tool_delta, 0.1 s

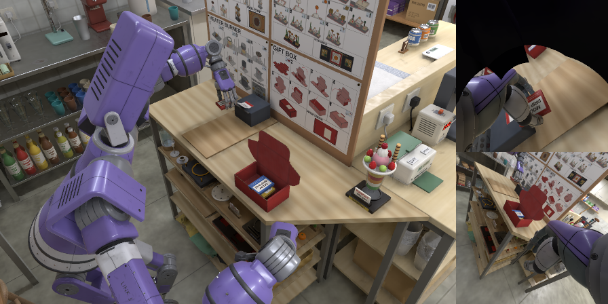R 83 813 534, 5 99 16, 26 -17 95, 25, tips 15 27 124, 24 67 126, 7 67 126, -10 40 66. L -64 835 1275, 0 100 0, -50 0 87, 51, tips 15 -11 124, 21 -76 126, 4 -77 125, -13 -78 122. Base. Camera 1800, -4 66 75, 100 6 0

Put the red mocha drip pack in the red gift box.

Rt500500501r500500500 L534475497499499498485t499482498i500511498m500505499r500503499 B500500500
